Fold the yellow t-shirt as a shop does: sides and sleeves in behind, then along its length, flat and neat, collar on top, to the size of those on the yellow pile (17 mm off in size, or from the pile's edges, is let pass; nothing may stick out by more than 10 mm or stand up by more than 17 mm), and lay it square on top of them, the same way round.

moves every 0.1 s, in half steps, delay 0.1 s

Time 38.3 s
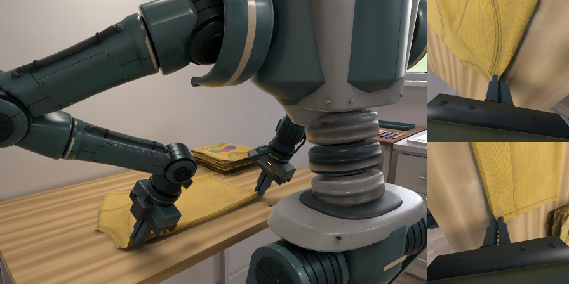C513 R529591472469588535441453566004e578502508 L457593408454587521559547434004e426513358

hold
R500498500500500500531 L500500500500502500531
R500498500498500500500e513504502
R500496500498498498500e519506503 L500496500498500500500
R500496500497500496500e519508503 L500494500496500499500
R500494498497500496500 L502494500495500495500
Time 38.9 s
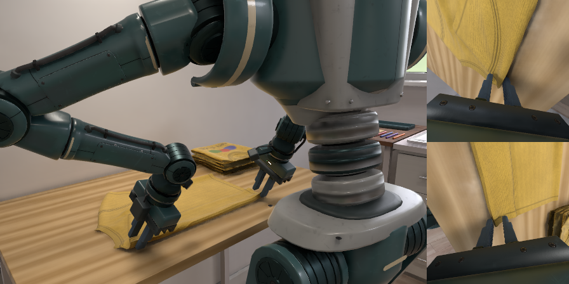C513 R529590472470589534441454566030e581503508 L457593408454587520559546434032e426513358

R502494498495500497500 L502496498493500493500
R503490495495500497500 L503492495492500489500
R507488495493500495500 L505486495489502486500
R507482493492500491500 L503482495488504482500
R505476495490500490500 L500478498488504480500
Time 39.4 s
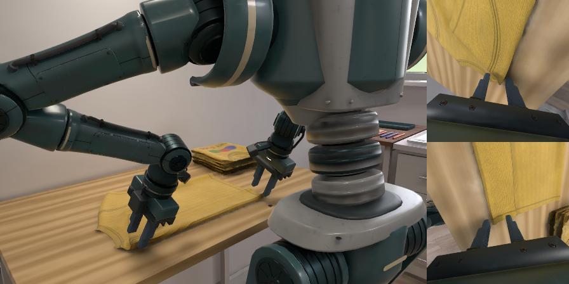C513 R530588471473592530439460568035e582500509 L458590407463592514562535430035e425508356

R500472500488500490500 L496472503488502480500
R495470507486500488500 L493468507490502479500
R488468514488500488500 L487466517493502483500
R481468520490500490500 L480468524496502489500
R480472522493500493500 L479472530497500492500
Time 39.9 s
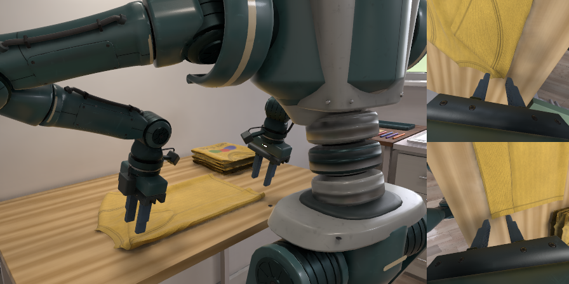C513 R529580472483596520436474572035e583490510 L456582409479598507565519426035e424499351

R480478524495500495500 L480476536497500494500
R476478527495500497500e498470500 L480476544497500496500e491492528
R471476530495500497500e496468499 L475474553499500496500e490488534
R468476534495500495500 L472470560499500494500e490490536
R467476539495500495500 L470470567497500492500
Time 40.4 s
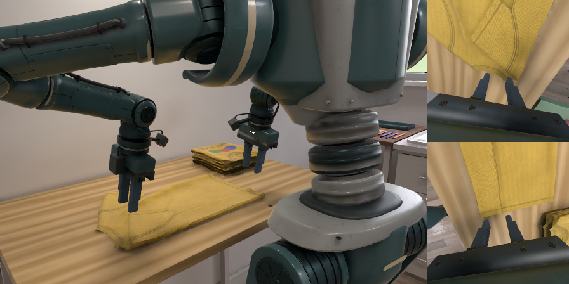C513 R523573479487598515435480573035e583483510 L450576421484599505565514426035e422497358

R463476543493500495500 L469472573497500492500
R461480544493500493500 L467476575497500494500
R460486546493500493500 L466482578497500494500
R460492546495500495500 L464490578497502492500
R461498544495500495500 L465494576499502494500
